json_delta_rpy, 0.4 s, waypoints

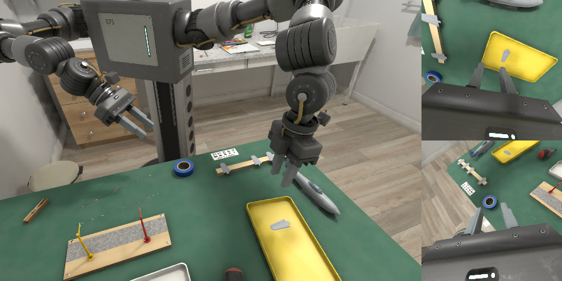R 428 220 155, -8 76 -64, 99 12 1, 40. L 461 595 123, 8 -9 -99, 78 63 1, 34. Camera 886 571 512, -76 -27 -59, -33 95 0

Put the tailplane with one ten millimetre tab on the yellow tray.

{"done": true}
